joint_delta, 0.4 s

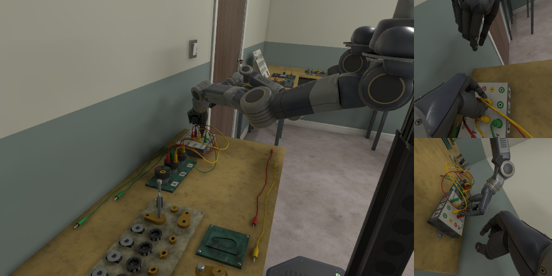R joints 27 45 -6 61 65 -84 -104, 643 -257 959, 57 19 -80, 13 94 32, 8, tips 15 30 124, 15 63 125, 6 44 74, -10 40 66, -21 39 59. L joints -13 71 -61 24 78 -52 -28, 634 -132 882, -9 -6 -99, -57 82 0, 0, tips 15 -39 124, 17 -57 125, 7 -45 64, -10 -42 57, -22 -41 52. Torso joints 601. Base. Camera 268 914 1333, 28 -87 -40, -94 -33 6

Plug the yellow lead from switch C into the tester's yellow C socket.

R500499500500500500499501t500500500i500500500m500500500r500500500l500500500 L501500499504498499504501t501494498i501505498r500500500l500500500 B500500500
